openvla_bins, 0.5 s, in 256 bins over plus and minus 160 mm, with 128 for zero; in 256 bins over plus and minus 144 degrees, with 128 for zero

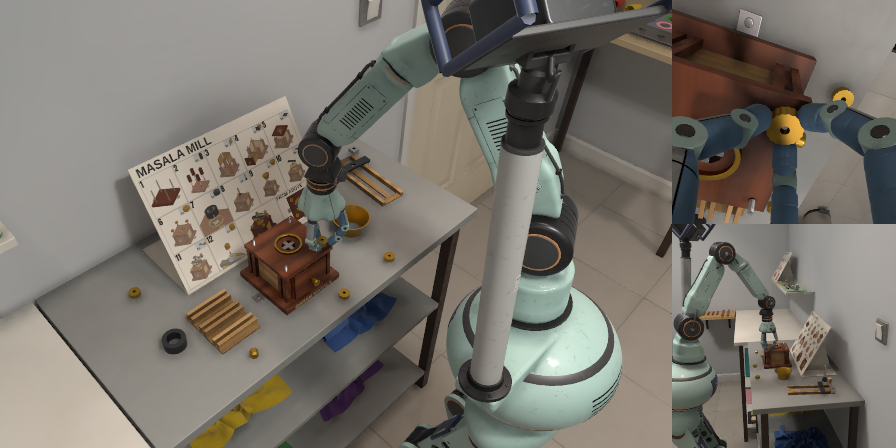R -31 33 1319, -2 72 69, 54 58 -60, 20, tips 0 -18 146, 16 10 146, -15 9 146. Base. Camera 1049, 2 -73 -68

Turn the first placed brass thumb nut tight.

128 127 130 127 168 166 9 128 131 126 125 126 127 131 126 126 128 128 128
